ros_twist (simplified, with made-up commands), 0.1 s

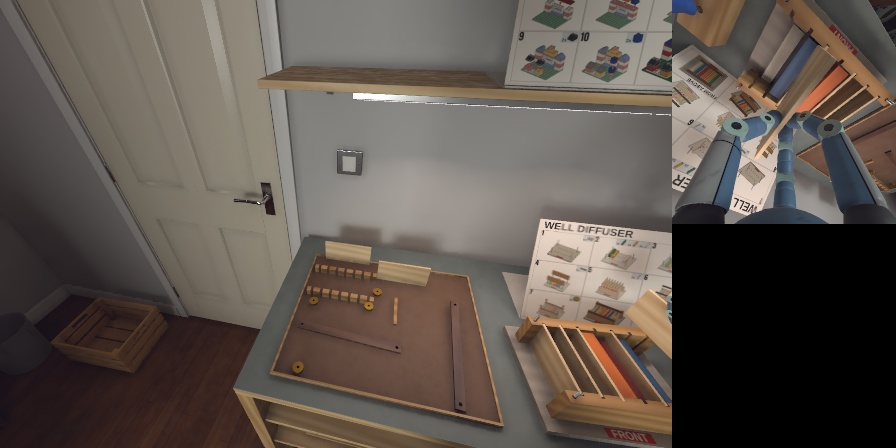R 496 -364 1106, 13 -4 -99, -21 98 -6, 3, tips 0 -11 147, 7 6 146, -6 6 146. Base. Camera 55 229 1573, 78 18 -60, 22 -98 0

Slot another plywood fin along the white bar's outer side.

twist: {linear: {x: -0.017, y: -0.176, z: -0.041}, angular: {x: 0.00, y: -0.04, z: -0.34}}
gripper: {position: 0.000}
thumb: {thumb_x: 0.000, thumb_y: 0.000, thumb_z: 0.000}
index: {index_x: 0.000, index_y: 0.000, index_z: 0.000}
middle: {middle_x: 0.000, middle_y: 0.000, middle_z: 0.000}
cmd_vel: {linear: {x: 0.000, y: 0.000}, angular: {z: 0.00}}
